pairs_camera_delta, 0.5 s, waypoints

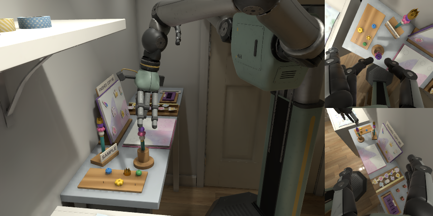R 3 -304 1162, -40 89 -22, -85 -27 45, 126, tips 0 -75 145, 23 74 147, 0 74 147, -23 74 147. L -71 18 847, -21 93 31, -30 -37 88, 25, tips 0 22 145, 23 -93 137, 0 -20 147, -23 -89 140. Camera 519, -2 -93 -37

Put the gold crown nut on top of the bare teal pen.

R: position x=+0 y=+0 z=+0 rotation rx=+0.0 ry=-0.1 rz=+0.0 | L: position x=-27 y=-63 z=-58 rotation rx=+7.8 ry=-38.7 rz=-17.6 grip=+6 thumb thumb_x=+0 thumb_y=+3 thumb_z=+0 index index_x=+0 index_y=-9 index_z=-8 middle middle_x=+0 middle_y=-3 middle_z=+0 ring ring_x=+0 ring_y=-13 ring_z=-11
